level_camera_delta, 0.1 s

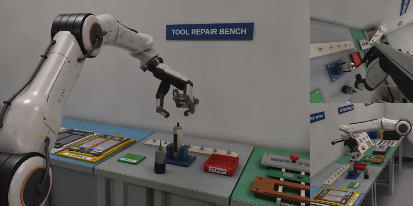R 84 246 1064, 1 95 -31, 100 1 7, 32, tips 22 28 163, 23 101 158, 9 62 105, -14 57 94, -30 56 85. Camera 422, 0 18 98, 100 -1 0

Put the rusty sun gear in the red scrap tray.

R507509510493504499496t500504494i501498499m500499501r500500500l500500500
